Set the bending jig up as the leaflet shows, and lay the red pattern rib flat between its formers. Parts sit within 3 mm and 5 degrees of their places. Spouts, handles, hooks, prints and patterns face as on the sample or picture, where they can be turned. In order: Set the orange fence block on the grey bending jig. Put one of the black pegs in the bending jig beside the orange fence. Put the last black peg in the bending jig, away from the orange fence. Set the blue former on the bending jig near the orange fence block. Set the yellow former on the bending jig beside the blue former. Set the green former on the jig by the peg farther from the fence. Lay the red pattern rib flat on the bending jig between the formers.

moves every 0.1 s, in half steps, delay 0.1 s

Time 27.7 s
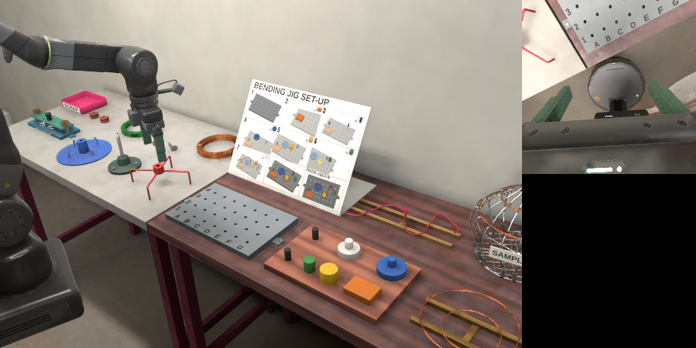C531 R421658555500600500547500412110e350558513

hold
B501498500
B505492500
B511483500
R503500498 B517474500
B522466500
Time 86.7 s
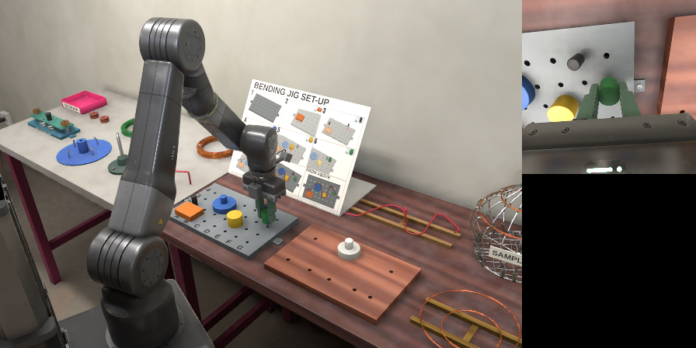C531 R489711548500600500575500434027e452577510

R498508497
R499508498
R499508498
R499508498
R499508498
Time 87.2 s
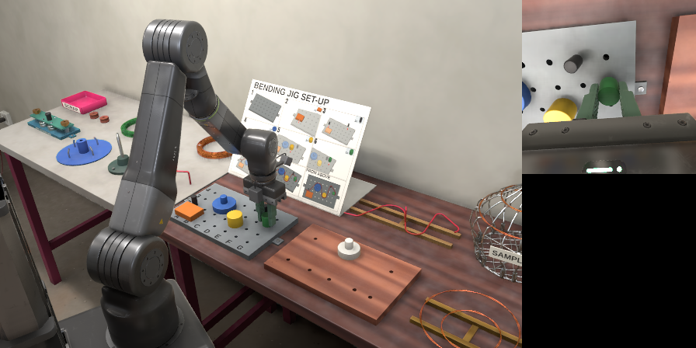C531 R489714548500600500575500434027e453578512

R501508497
R501506497500500500511
hold
hold
hold
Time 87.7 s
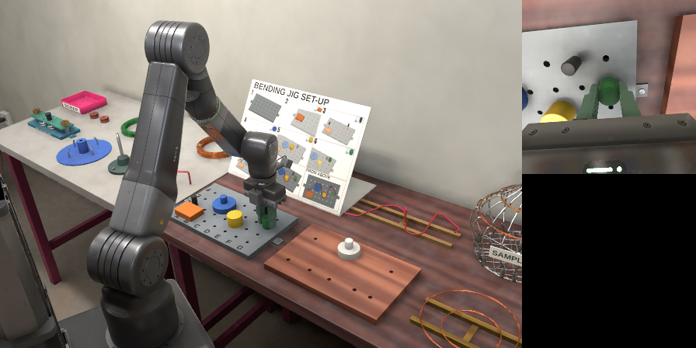C531 R489716548500600500575500434027e453579513

hold
hold
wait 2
R499470498
R502440499500498500500
R518418498502496499500
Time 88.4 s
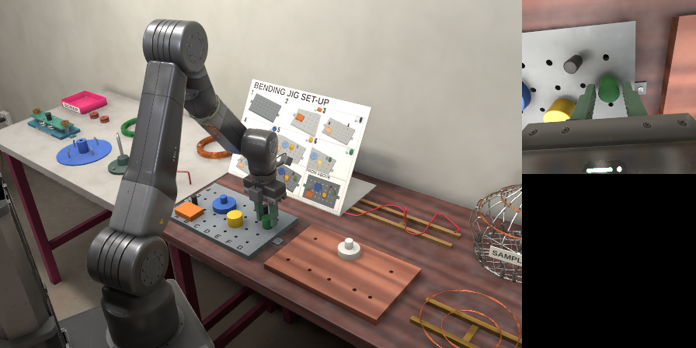C531 R489710548500600500576500435038e452576509

R540414496500494500482
R569434496500490500500
R592462498500486500500
R605486497500484500500
R609496499500482500500
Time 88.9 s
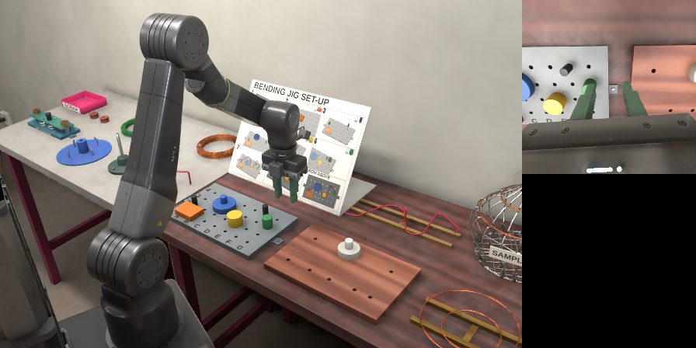C531 R509695547499600500582500443020e458574502

R608500497499482498500
R608500497499482498500
R608498497502484499500
R608498497502484499500
R608498497501482497500
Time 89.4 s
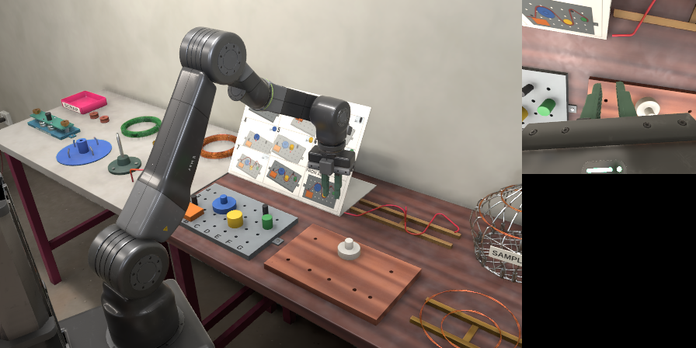C531 R536695547499600500590501456020e471582505

R606500498499482498500
R606500498500484500500
R608500497502484499500
R607500496502484499500
R600504497499484498500
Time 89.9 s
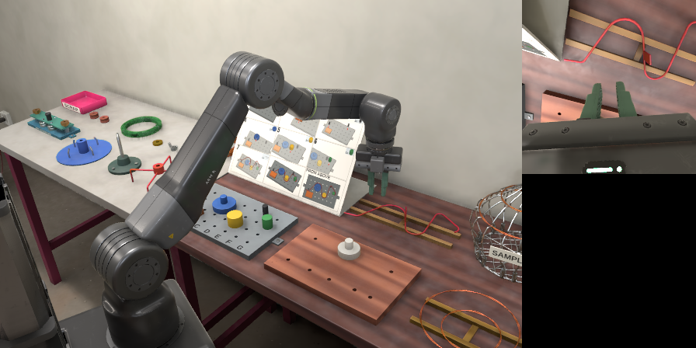C531 R566695546499600500596501471020e489597507

R578522500499488498500
R554540499502492499500
R528540499502494499500
R511530498
R500516500
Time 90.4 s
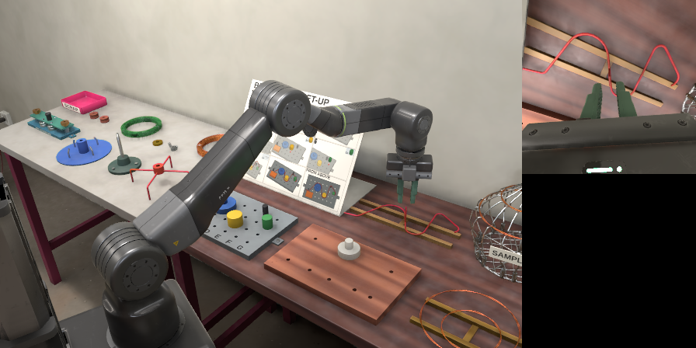C531 R582704546500600500598500480020e502615509

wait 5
R497498499
hold
hold
hold
R497518499
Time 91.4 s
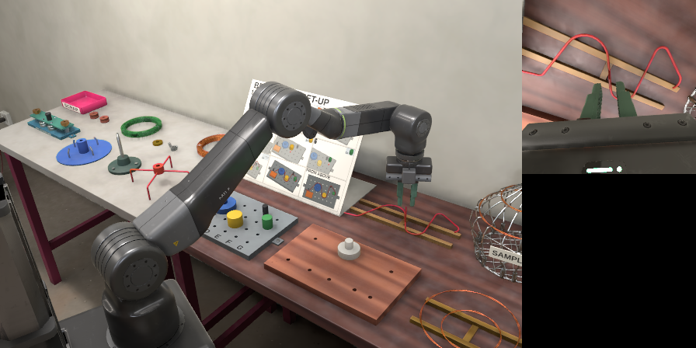C531 R582705546500600500598500480020e502615510

R497536499
R499538498
R500526500
R499514498
hold
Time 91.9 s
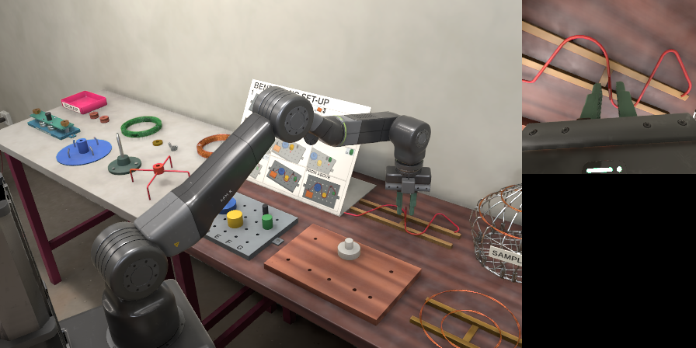C531 R582713546500600500598500480020e503618511

R499498498
R499498498500500500480
hold
hold
hold
hold
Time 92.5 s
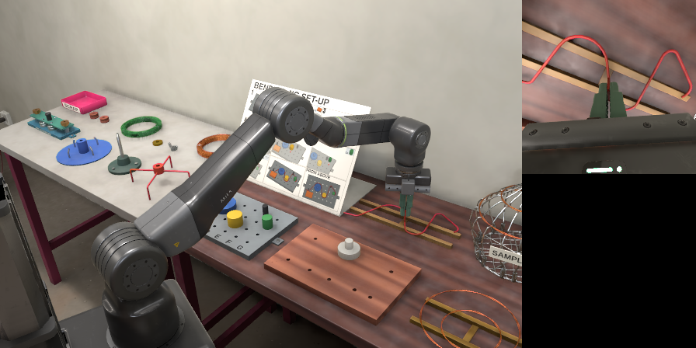C531 R582713546500600500598500480002e504619511

hold
R497474499
R493450500
R472432494500502500500
R446430490
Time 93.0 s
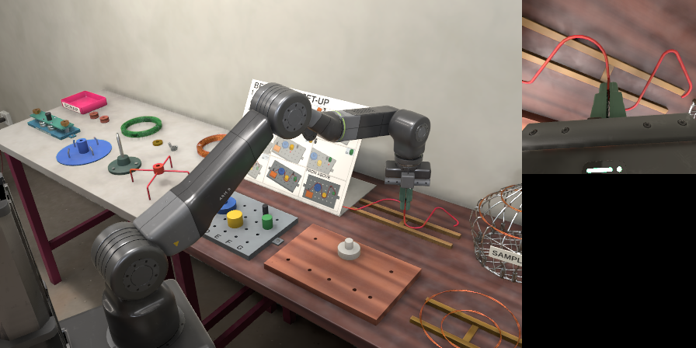C531 R581706546500600500598500479002e502616510

R419448485500504500500
R401474483500504500500
R394492483500504500500
R392496484500504500500
R391498489500504500500
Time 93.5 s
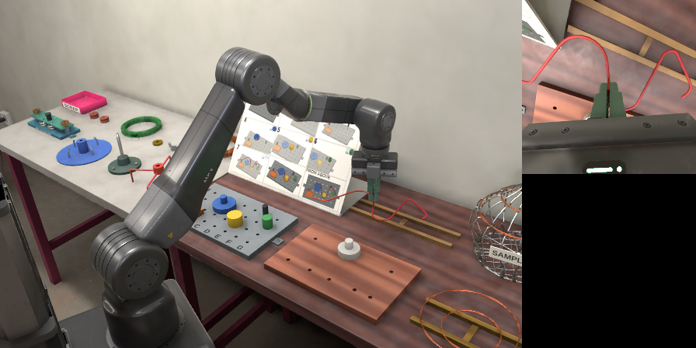C531 R557698543500600500597500476002e487594505

R391498494498504501500
R390498499499504503500
R392498505501504502500
R393498512500504500500
R392498517500504500500
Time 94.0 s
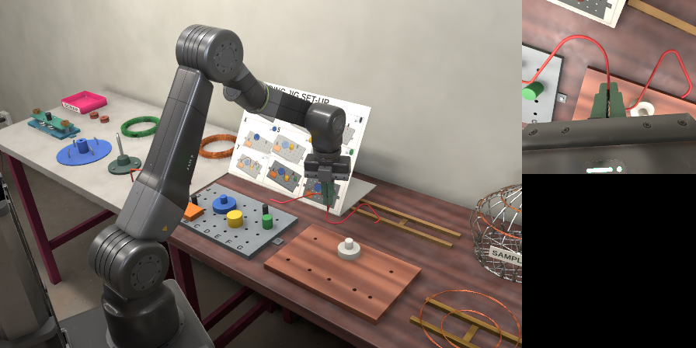C531 R527698543500600500596500472002e470580503

R394498523501504502500
R396498527501504502500
R396498531500504500500
R397498533500504500500
R398498534501504502500
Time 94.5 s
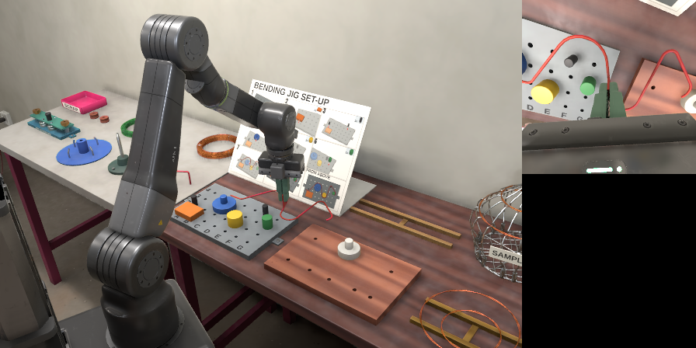C531 R496698552501600500595499468002e451573504

R398498534501504502500
R398498534500504500500
R402498532500504500500
R413502527
R431508523501502502500
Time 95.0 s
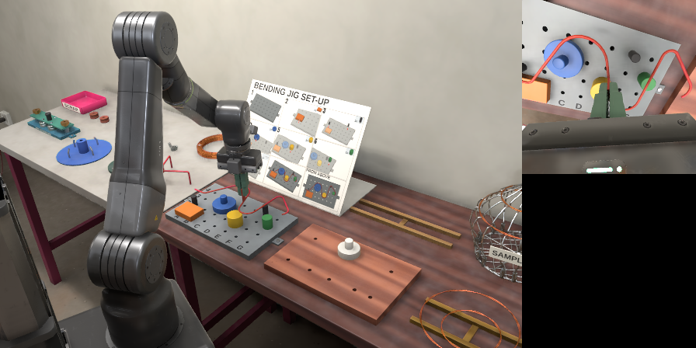C531 R472698561501600500594499465002e440572506

R458518513
R482522505
R496514500
R499504498
hold
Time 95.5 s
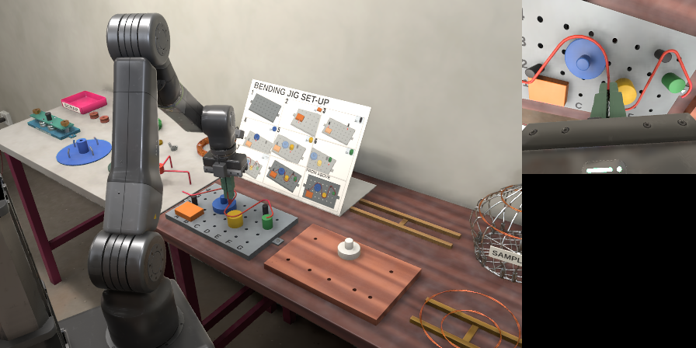C531 R464702564500600500593500464002e436573510

hold
hold
hold
R501498497
R502498496
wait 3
R499502498
R499506498
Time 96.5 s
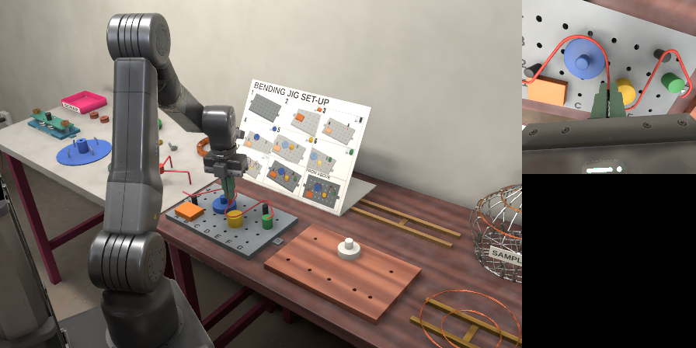C531 R464702564500600500593500464002e436573510

R499508498
R501508497
R501508497
R501508497
R499508498
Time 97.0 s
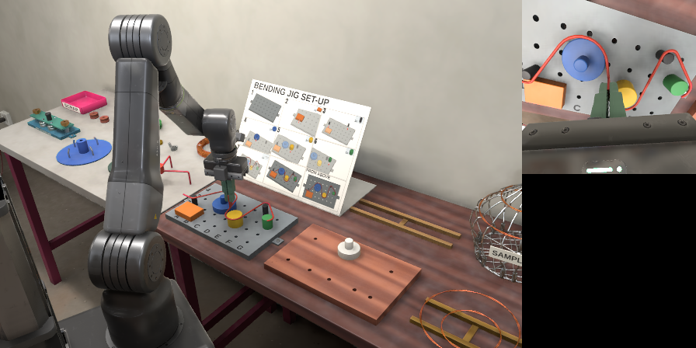C531 R464704564500600500593500464002e436574512

R499508498
R499508498
R501508497
R501508497
R499508498
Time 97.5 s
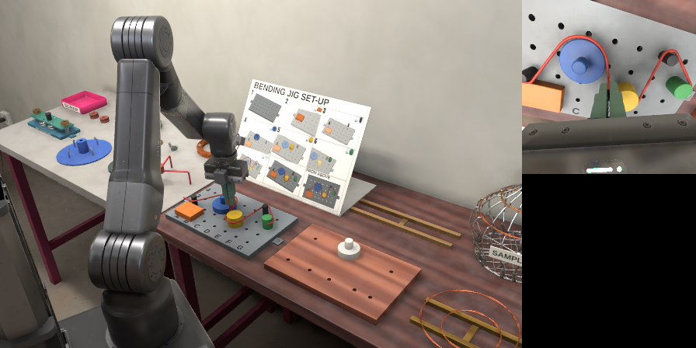C531 R464707564500600500593500464002e437576514

R499508498
R499508498
R501508497
R501508497
R501510497
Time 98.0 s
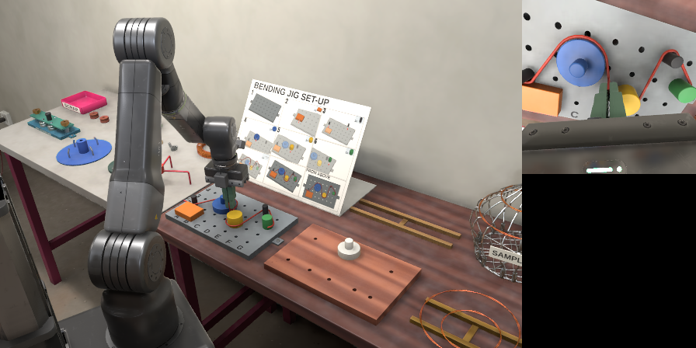C531 R464710564500600500593500464002e437577516

R499510498
R499506498
hold
hold
R501500497500500500511
hold
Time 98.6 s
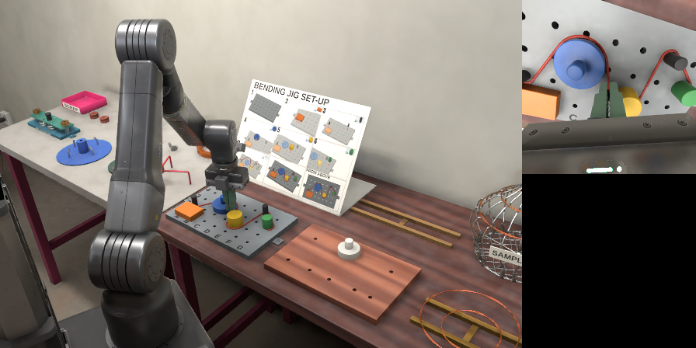C531 R464712563500600500593500464002e437578517

hold
R500500500
R500488500
R499470498
R499450498
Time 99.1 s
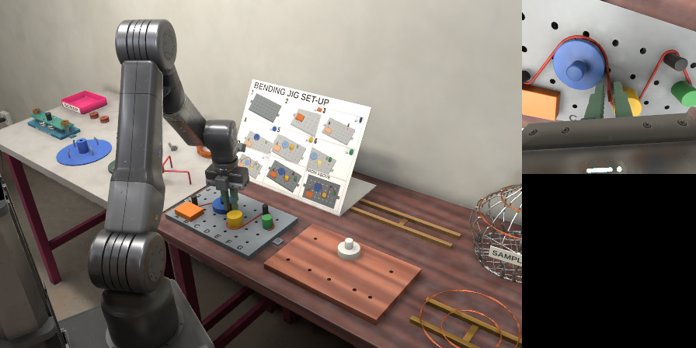C531 R464710564500600500593500464013e437576515

R501436497
R501430497
R501434497
R499444498
R499460498
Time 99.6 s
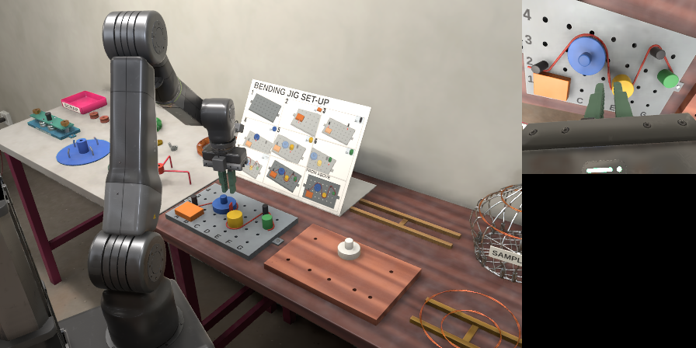C531 R464695563500600500593500464013e435570506

R499476498
hold
hold
R501500497
hold
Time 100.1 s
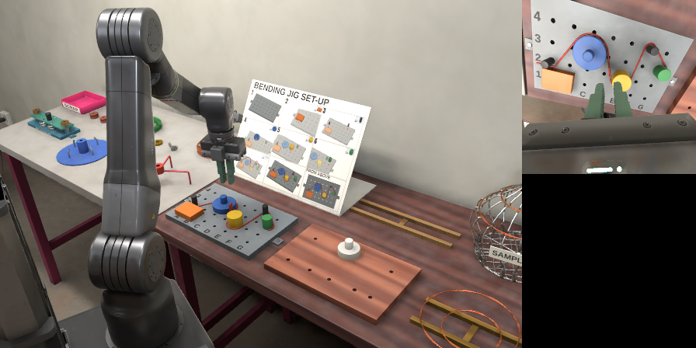C531 R464690564500600500593500464013e434569502

hold
hold
hold
hold
hold
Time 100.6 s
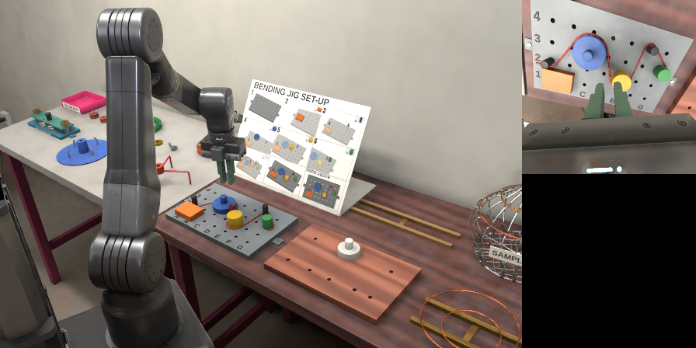C531 R464690564500600500593500464013e434569502

hold
hold
hold
hold
hold
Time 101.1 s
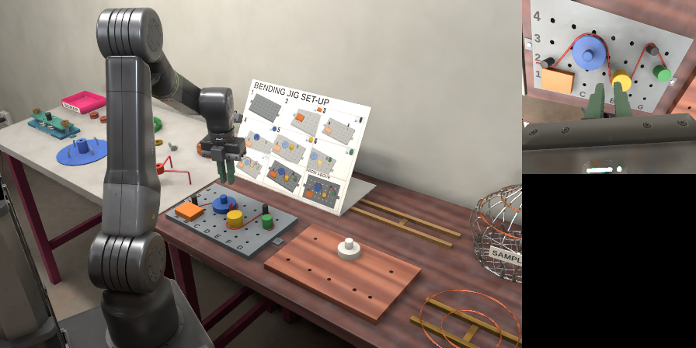C531 R464690564500600500593500464013e434569502

done
